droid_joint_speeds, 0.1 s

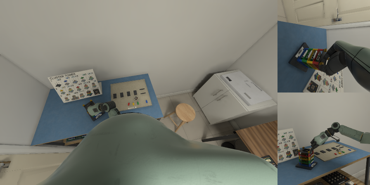R joints -23 -4 109 40 -64 -108, 497 303 156, 67 25 -70, -35 94 0, 2, tips 19 40 148, 22 69 150, 8 53 77, -14 51 68. Torso joints 826. Base. Camera 96 -14 942, 52 -11 -85, -20 -98 0

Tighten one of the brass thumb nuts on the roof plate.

[-0.18, -0.08, 0.08, -0.37, 0.28, 0.45, 1.00, 0.000, 0.000, 0.000, 0.000, 0.000, 0.000, 0.000, 0.000, 0.000, 0.000, 0.000, 0.000, 0.000, 0.000, 0.000, 0.00]
